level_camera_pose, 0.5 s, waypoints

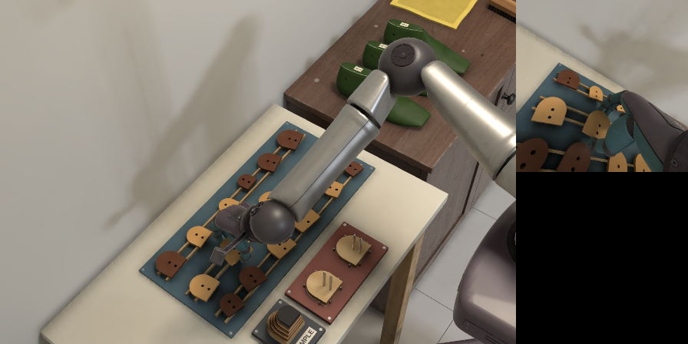R -122 1169 735, -1 100 1, -64 -2 77, 51, tips 15 14 124, 24 80 125, 6 80 125, -10 40 61, -21 40 55. Base. Camera 1211, -5 78 62, 100 6 0
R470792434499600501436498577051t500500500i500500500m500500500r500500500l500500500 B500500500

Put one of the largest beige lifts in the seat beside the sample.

R500780423499600501424498564036t501518497i499490499m500490498r500501495l500501497
